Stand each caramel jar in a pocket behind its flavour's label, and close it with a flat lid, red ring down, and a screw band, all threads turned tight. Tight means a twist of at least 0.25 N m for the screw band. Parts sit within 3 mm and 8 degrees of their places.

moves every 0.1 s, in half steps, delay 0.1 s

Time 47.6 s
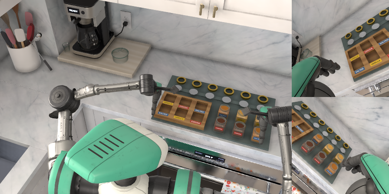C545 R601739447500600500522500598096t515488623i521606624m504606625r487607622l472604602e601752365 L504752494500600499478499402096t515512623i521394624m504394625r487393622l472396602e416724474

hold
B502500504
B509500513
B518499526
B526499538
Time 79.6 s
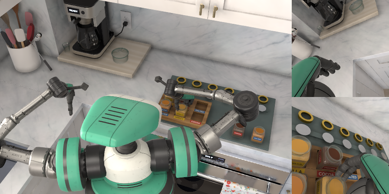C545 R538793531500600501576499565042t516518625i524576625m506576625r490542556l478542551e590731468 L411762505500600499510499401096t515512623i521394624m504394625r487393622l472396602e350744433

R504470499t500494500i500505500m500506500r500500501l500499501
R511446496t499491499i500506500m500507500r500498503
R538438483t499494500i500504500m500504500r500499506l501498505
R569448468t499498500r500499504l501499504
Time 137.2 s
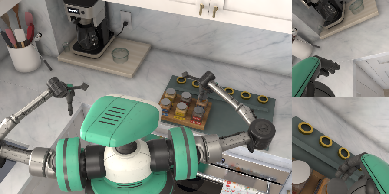C545 R566788543494600500541502591043t515517624i524574626m506575626r490541564l478539559e603749446 L411762505500600499510499401096t515512623i521394624m504394625r487393622l472396602e350744433

R500516500
R498510501m500499500
R500506500t500501500m500499500
Rt500499500i500501500m500501500
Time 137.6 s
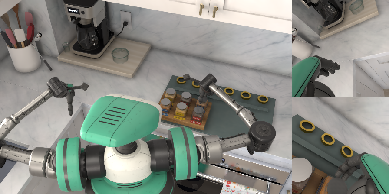C545 R566792543493600500541503591043t515517624i524574626m506575626r490541564l478539559e603750446 L411762505500600499510499401096t515512623i521394624m504394625r487393622l472396602e350744433

Rt500498500i500502500m500502500
Rt500498500i500503500m500503500
Rt500497500i500503500m500503500
Rt500496500i500505500m500504500r500500501
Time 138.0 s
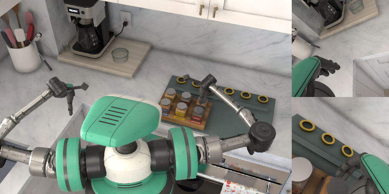C545 R566792543493600500541503591046t515516624i524576626m506577626r490541564l478539559e603750446 L411762505500600499510499401096t515512623i521394624m504394625r487393622l472396602e350744433

Rt500498500l500500501
hold
Rr500500501
hold
hold
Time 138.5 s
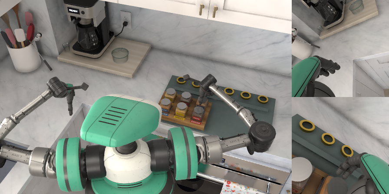C545 R566792543493600500541503591053t514513624i524581626m506581626r490541565l478539560e603750446 L411762505500600499510499401096t515512623i521394624m504394625r487393622l472396602e350744433

R500472506
R501448519500498500500t501497500i500502500m500502500
R501458556499494498500t501496500i500504500m500504500
R499488591499488496500i500503500e469418568
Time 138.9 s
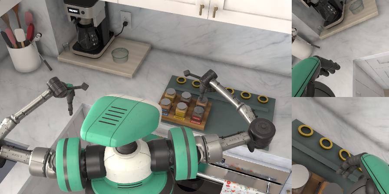C545 R566785546492600500540503592056t515511624i524582626m506582626r490541566l478539560e602747447 L411762505500600499510499401096t515512623i521394624m504394625r487393622l472396602e350744433

R499514610500484494500t500498500e457426582
R500530614501482493500e450450586
R501538611504482494500
R503542604504484494500
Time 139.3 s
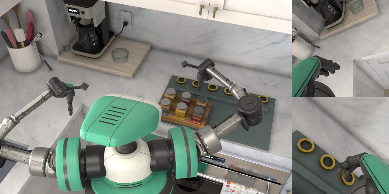C545 R565788568497600498529502596061t515509624i524584626m506585626r490541566l478539560e594732463 L411762505500600499510499401096t515512623i521394624m504394625r487393622l472396602e350744433

R503544594502488495500
R501544579503492497500
R501542556504494499500
R502536532
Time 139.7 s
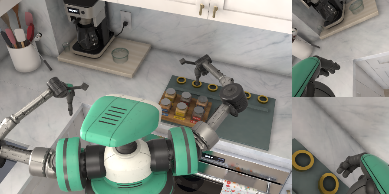C545 R564797587499600499521501598061t515509624i524584626m506585626r490541566l478539560e581732480 L411762505500600499510499401096t515512623i521394624m504394625r487393622l472396602e350744433

R503522514
hold
hold
hold
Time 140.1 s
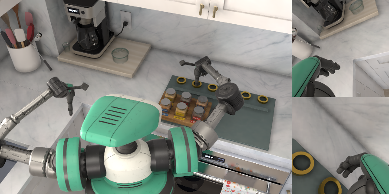C545 R565801589499600500520500598061t515509624i524584626m506585626r490541566l478539560e578735484 L411762505500600499510499401096t515512623i521394624m504394625r487393622l472396602e350744433

R501520504
R505538507499502498500t500502500i500498500m500498500
R504540505t500505500m500497499
R503526501t500502500m500498500
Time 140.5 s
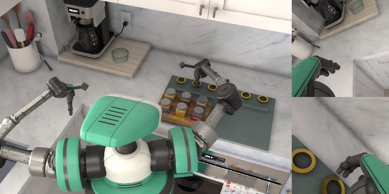C545 R565806590500600500521500598059t515510624i524584626m506584626r490541566l478539560e577736485 L411762505500600499510499401096t515512623i521394624m504394625r487393622l472396602e350744433

R499514498t500505500i500495500m500495500
R499506498t500504500m500495500
Rt500504500i500496500
Rt500509499i500496499m500496499r500500499l501500499
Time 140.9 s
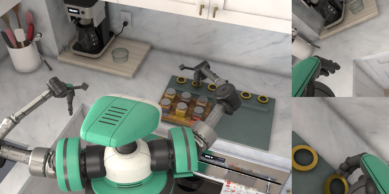C545 R565809590500600500521500598049t515515624i524579625m506578625r490541566l478539559e577737486 L411762505500600499510499401096t515512623i521394624m504394625r487393622l472396602e350744433

R500500500t501519497i499491499m500492498r500500497l501500497
R499496498500498500500t501524495i499489498m500490497
R496472495500496500500t501519497i499490499m500492498r500500497l501500497
R489446489500490500500t501517497m500491498r500500497l501500498
R474426474502468499500t501514498i499492499m500493499l500500498
R459422456500446500500t501511498i499493499m500494499r500500497l500500498
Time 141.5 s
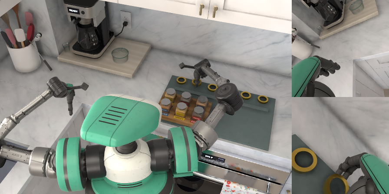C545 R564804589500600500517500598047t515516624i524578625m506578625r490541562l479539556e578735484 L411762505500600499510499401096t515512623i521394624m504394625r487393622l472396602e350744433

R451432446501426502500t501509499i499494499m500495499l500500498
R450450445501412502500t501508499i499495499m500496499r500501497l500501498e532506466
R454466449500406500500t501508500i499496500l500501498e517508483
R456474453500404500500m500497500e503506501
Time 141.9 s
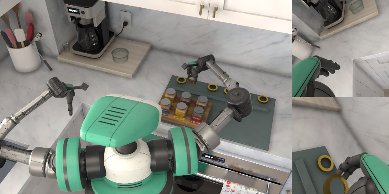C545 R555790579501600500469500595048t515515624i524578625m506578625r491541559l479540553e586734475 L411762505500600499510499400096t515512623i521394624m504394625r487393622l472396602e350744433

R459482456498404501500t501509499r499501499l500501499e490502513
R461484457498404501500e479502528
R461486457498404501500t500508499e471506540
R461488457498402501500t500507499
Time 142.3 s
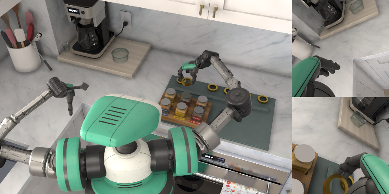C545 R547786569501600501416501554048t516516624i524579626m506578625r490542557l478541552e585735477 L411762505500600499510499401096t515512623i521394624m504394625r487393622l472396602e350744433

R460490458498402501500
R460494458498404501500l500500501
R457494457498404501500r500500501
R456496453498404501500
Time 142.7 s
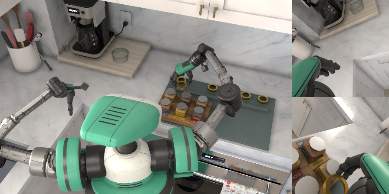C545 R539784560501600501401501487048t515515624i524579626m506578625r490542557l478541552e577736485 L411762505500600499510499401096t515512623i521394624m504394625r487393622l472396602e350744433

R451498446498404501500
R447500442497406499500
R443502439497420499500
R444506440497438499500e482478503
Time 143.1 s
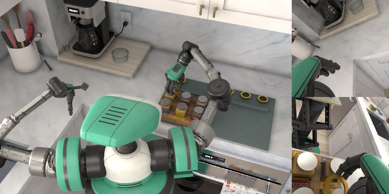C545 R529783549500600501431501428048t515515624i524579626m506578625r490542558l478541553e568735491 L411762505500600499510499401096t515512623i521394624m504394625r487393622l472396602e350744433

R457510451497462499500e491480499
R469512465498482501500
R484508483498494501500
hold
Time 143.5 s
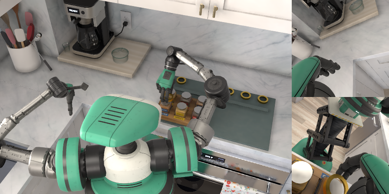C545 R519785539500600501457501410048t515515624i524579626m506578625r490542558l478541553e567732491 L411762505500600499510499401096t515512623i521394624m504394625r487393622l472396602e350744433

R500500500
hold
R499502498
R494510500496500501500
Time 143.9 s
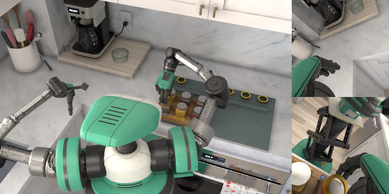C545 R519785539500600500457500410048t515515624i524579626m506578625r490542558l478541553e567732491 L411762505500600499510499401096t515512623i521394624m504394625r487393622l472396602e350744433

R491520504495500504500
R493524505
R496522501498500501500
R500516500
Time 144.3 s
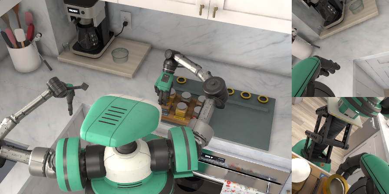C545 R518790539499600497457497410048t515515624i524579626m506578625r490542558l478541553e565734493 L411762505500600499510499401096t515512623i521394624m504394625r487393622l472396602e350744433

R500508500500504500500
R499504498500528500500
R499504498500556500500t499508499r500501499l501500499
R502504499500582500500
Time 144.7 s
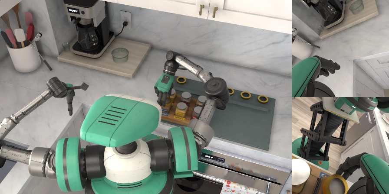C545 R518791539499600498446497416048t515515624i524578625m506577625r490542558l478541553e567735492 L411762505500600499510499400096t515512623i521394624m504394625r487393622l472396602e350744433

R501504497500600500500t500509499
R501502497499610503500t502508499
R500502496499614503500
R499502496499612503500
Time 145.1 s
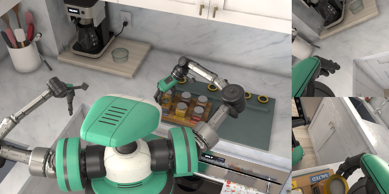C545 R518791539498600499404498472048t513515624i524578625m506578625r490543557l479541552e581734481 L411762505500600499510499400096t515512623i521394624m504394625r487393622l472396602e350744433

R496502495499610503500
R496502495499602503500t504508500
R493500494501592502500
R493500494501584502500e505464464
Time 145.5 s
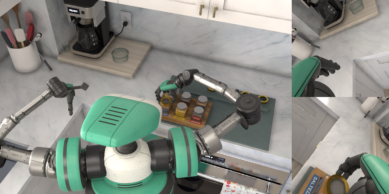C545 R519792539498600501411498545048t513514624i523578625m506577625r490543557l479541552e593733465 L411762505500600499510499401096t515512623i521394624m504394625r487393622l472396602e350744433

R493502492499580503500e492450475
R493502494498576501500e482442488
R493504494498578501500t506508500i500497500l500500501e478458504
R496504495497582499500e482484520
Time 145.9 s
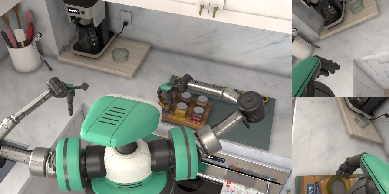C545 R519792539499600502450497586048t513515624i523578625m506578625r490543557l479541552e592724460 L411761505500600499510499401096t515512623i521394624m504394625r487393622l472396602e350744433

R496504495497586499500m500496499e478494537
R499504498499596498500t502506499
R499504498499606498500
R501504497497612497500t500504499m500495499r500499501e411456574
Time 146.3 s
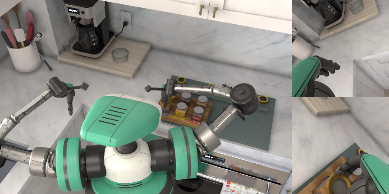C545 R518792539500600503522497598047t517517624i524579626m506580625r490543557l478541552e582716469 L411762505500600499510499401096t515512623i521394624m504394625r487393622l472396602e350744433

R501504497497612497500e423500582
R501504497497612499500t499505500i499495499m500493499e432530583
R501504497497612499500t499506500m500492499e431532575
R501504497497614497500t499507499r500501499l500500499e429528565
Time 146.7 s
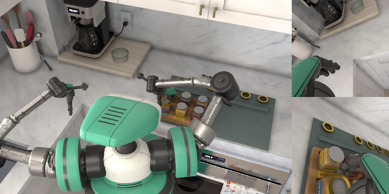C545 R518792539501600503579497561048t517516624i524578625m506580625r490542558l478541553e571717481 L411762505500600499510499401096t515512623i521394624m504394625r487393622l472396602e350744433

R499502496497608497500t498508499r500501498e451560560
R499502496499572498500m500494499e476560542
R503504497497530499500t498507499m500495499
hold
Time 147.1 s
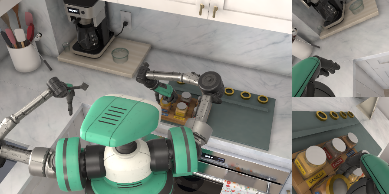C545 R518792539503600501600497504047t516516624i524578625m507579625r490543556l478541552e561727492 L411762506500600499510499400096t515512623i521394624m504394625r487393622l472396602e350744433

Ri500497500m499494499
R499502496500500500500t499506499i500498500m500496499
R499502496500498500500t500502500i500499500m500498500
R499500496500496500500t500499500i499500500m500501500
